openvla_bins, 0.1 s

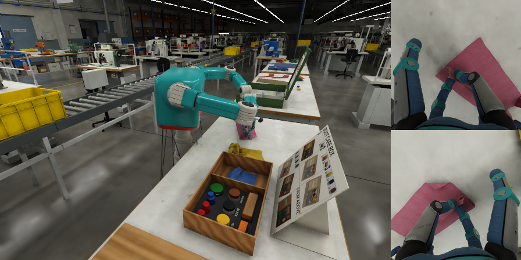R 331 12 1276, 5 90 44, -99 0 12, 0, tips 0 -7 124, 75 0 122, 0 7 124, -76 0 122. L 356 -84 1482, 5 90 43, 99 0 -11, 0, tips 0 5 124, 75 0 122, 0 -9 124, -75 0 122. Base. Camera 616, -1 -90 -43

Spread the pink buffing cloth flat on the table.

130 132 130 129 127 130 0 128 128 128 128 128 128 128 128 128 128 128 128 130 132 130 128 127 130 0 128 128 128 128 128 128 128 128 128 128 128 128 128 128 128
